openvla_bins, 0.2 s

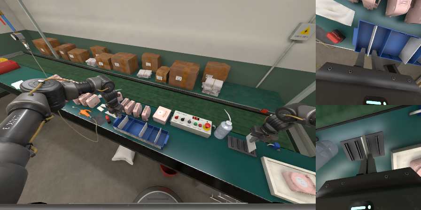R 608 231 676, 0 70 72, 92 28 -26, 2. L -288 82 773, 0 69 72, 93 27 -26, 20. Base. Head 0 46. Camera 746, 0 -70 -72

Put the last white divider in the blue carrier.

128 104 103 128 128 128 0 128 128 128 128 128 128 46 128 128 128 128 128
